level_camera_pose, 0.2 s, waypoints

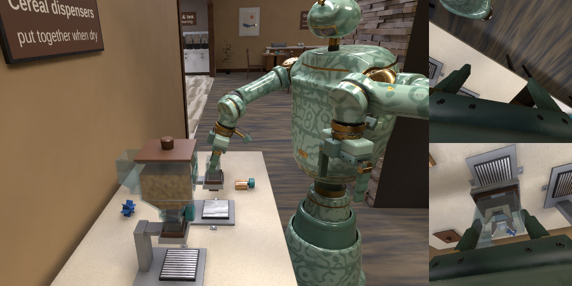R -18 428 883, -32 95 2, -5 0 -100, 75. L 285 337 576, 0 100 0, 30 0 -96, 110. Base. Camera 1375, -1 37 93, 100 3 0
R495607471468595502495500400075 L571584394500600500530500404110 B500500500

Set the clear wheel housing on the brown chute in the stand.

R495609471468595501495500400065
